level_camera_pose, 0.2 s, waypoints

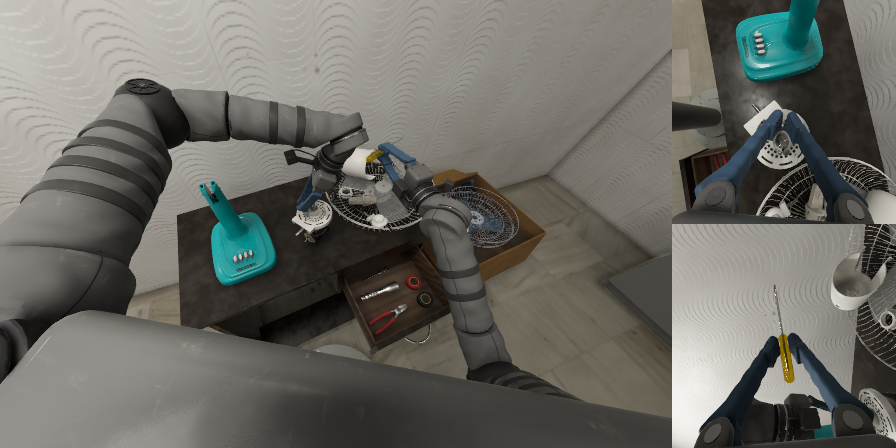R 130 375 503, -38 0 92, 0 100 0, 13. L -96 497 425, -47 88 -3, -7 0 100, 5. Camera 942, 0 81 58, 100 0 0
R532594376462500592500600500013 L476624356453588497493500600005

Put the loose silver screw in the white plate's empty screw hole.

R532594376462500592500600500000 L476628356453588498495500600003
